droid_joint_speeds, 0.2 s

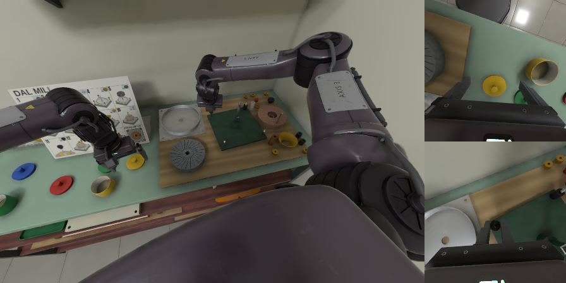R joints 102 38 -115 87 -67 -19 -11, 629 -265 949, 43 -25 -87, -50 -86 0, 22. L joints 104 35 -112 99 -75 9 154, 488 153 940, 0 0 -100, 0 100 0, 110. Torso joints 740. Base. Head -25 54. Camera 122 -31 1441, 52 -25 -82, -43 -90 0

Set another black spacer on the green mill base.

[-0.02, -0.01, -0.01, -0.01, 0.02, -0.01, 0.00, 1.00, 0.00, 0.00, 0.00, 0.00, 0.00, 0.00, 0.00, 0.00, 0.000, 0.000, 0.000, 0.00, 0.00, 0.00]
